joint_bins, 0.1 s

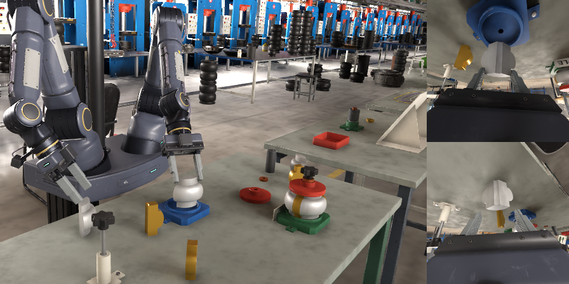R joints 62 -3 5 129 37 45 59, 295 -371 113, 48 32 -81, -55 84 0, 76. L joints -56 44 -17 106 -51 9 54, 457 -142 120, 51 -37 -78, 59 81 -1, 58. Torso joints 519. Base. Camera 1063 -1055 554, -48 83 -29, 85 52 6

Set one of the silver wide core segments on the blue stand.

127 133 128 129 132 122 123 175 125 130 124 129 128 124 130 108 128 128 128 128
